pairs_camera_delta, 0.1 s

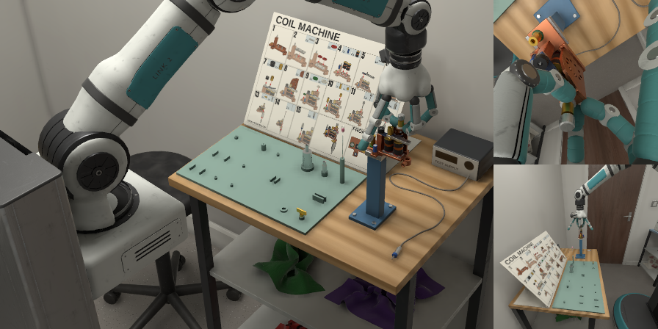R 316 -73 1616, 9 81 57, 77 31 -56, 12, tips 0 -14 132, 98 -31 141, 7 11 133, -8 11 132, -100 -32 140. Base. Camera 1162, -6 -80 -59

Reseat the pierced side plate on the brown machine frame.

position x=+0 y=+2 z=+0 rotation rx=+0.0 ry=+0.0 rz=+0.0 grip=-12 thumb thumb_x=+0 thumb_y=+5 thumb_z=-3 index index_x=+0 index_y=-1 index_z=+0 middle middle_x=-2 middle_y=-7 middle_z=-5 ring ring_x=+1 ring_y=-4 ring_z=-2 little little_x=+0 little_y=+0 little_z=+0 | base forward=+0 left=+0 turn_left=+0.0
